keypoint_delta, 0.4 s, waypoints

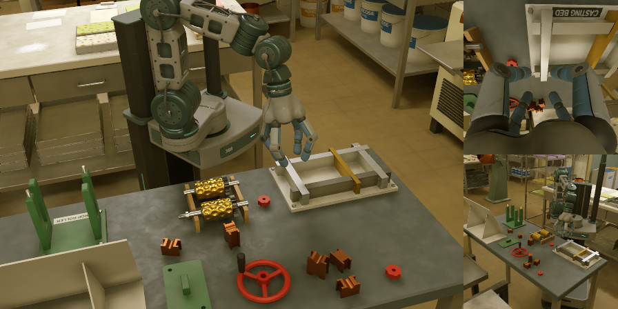R 116 689 1007, 15 96 -24, 84 -25 -48, 56, tips 0 -37 157, 38 0 157, 0 38 157, -38 0 157. Base. Camera 817, -3 56 83, 100 5 0

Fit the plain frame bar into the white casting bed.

R498446506542497465539460471t500499500i500500500m500500500r500500500 B500500500
